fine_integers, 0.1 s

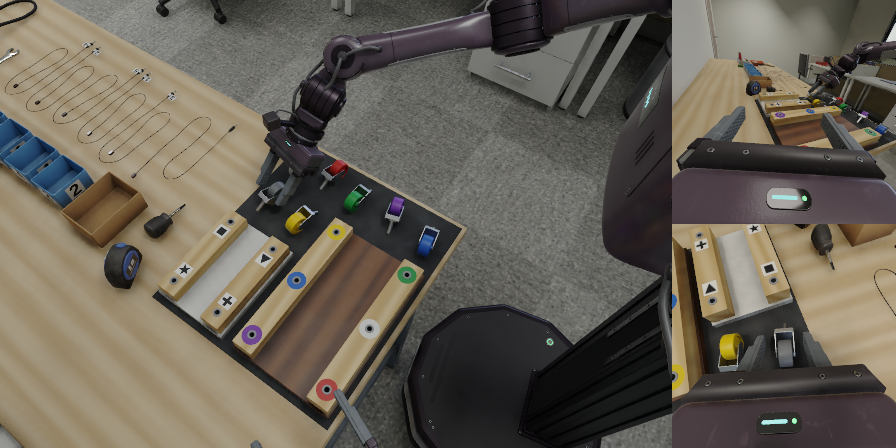R 635 8 40, 28 58 -77, 90 -44 0, 54. L 379 386 145, 81 -58 -7, -57 -82 4, 110. Camera 289 469 817, 22 -48 -85, -91 -41 0
63519,797,3974,-22492,-14055,-8180,5373,37855,38554,14452,19411,-5729,17849,11000

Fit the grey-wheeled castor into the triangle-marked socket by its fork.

63805,1285,2960,-22516,-14049,-8206,5373,37825,38543,14460,19408,-5746,17859,11000
